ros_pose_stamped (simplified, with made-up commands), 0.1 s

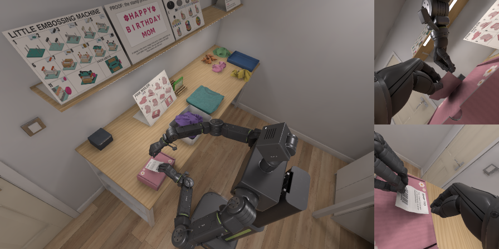R 625 93 124, 9 15 -98, 51 84 17, 0, tips 11 36 104, 18 43 106, 3 44 105, -11 42 102, -23 44 92. L 545 129 117, 86 9 -51, -51 12 -85, 0, tips 14 -35 104, 18 -44 105, 4 -42 105, -10 -38 101, -23 -40 92. Base. Camera 254 534 1169, 24 -59 -77, -85 -51 12
right_pose: {position: {x: 0.6252, y: 0.0932, z: 0.1242}, orientation: {x: 0.268, y: 0.959, z: 0.085, w: 0.021}}
right_gripper: {position: 0.0000}
right_thumb: {thumb_x: 0.0115, thumb_y: 0.0364, thumb_z: 0.1040}
right_index: {index_x: 0.0177, index_y: 0.0434, index_z: 0.1059}
right_middle: {middle_x: 0.0032, middle_y: 0.0438, middle_z: 0.1051}
right_ring: {ring_x: -0.0109, ring_y: 0.0420, ring_z: 0.1024}
right_little: {little_x: -0.0228, little_y: 0.0437, little_z: 0.0915}
left_pose: {position: {x: 0.5449, y: 0.1293, z: 0.1170}, orientation: {x: -0.591, y: 0.635, z: -0.300, w: 0.396}}
left_gripper: {position: 0.0000}
left_thumb: {thumb_x: 0.0138, thumb_y: -0.0347, thumb_z: 0.1037}
left_index: {index_x: 0.0182, index_y: -0.0439, index_z: 0.1047}
left_middle: {middle_x: 0.0038, middle_y: -0.0417, middle_z: 0.1054}
left_ring: {ring_x: -0.0103, ring_y: -0.0375, ring_z: 0.1014}
left_little: {little_x: -0.0232, little_y: -0.0397, little_z: 0.0918}
base: {forward: 0.0000, left: 0.0000, turn_left: 0.000}

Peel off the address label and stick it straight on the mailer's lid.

right_pose: {position: {x: 0.6190, y: 0.1191, z: 0.1119}, orientation: {x: 0.268, y: 0.959, z: 0.086, w: 0.022}}
right_thumb: {thumb_x: 0.0125, thumb_y: 0.0409, thumb_z: 0.1026}
right_index: {index_x: 0.0179, index_y: 0.0403, index_z: 0.1055}
right_middle: {middle_x: 0.0033, middle_y: 0.0434, middle_z: 0.1049}
right_ring: {ring_x: -0.0109, ring_y: 0.0419, ring_z: 0.1024}
right_little: {little_x: -0.0227, little_y: 0.0436, little_z: 0.0916}
left_pose: {position: {x: 0.5403, y: 0.1289, z: 0.1081}, orientation: {x: -0.595, y: 0.638, z: -0.294, w: 0.391}}
left_thumb: {thumb_x: 0.0146, thumb_y: -0.0455, thumb_z: 0.0996}
left_index: {index_x: 0.0174, index_y: -0.0375, index_z: 0.1020}
left_middle: {middle_x: 0.0040, middle_y: -0.0360, middle_z: 0.1023}
left_ring: {ring_x: -0.0103, ring_y: -0.0374, ring_z: 0.1014}
left_little: {little_x: -0.0232, little_y: -0.0393, little_z: 0.0918}
base: {forward: 0.0001, left: 0.0000, turn_left: 0.000}
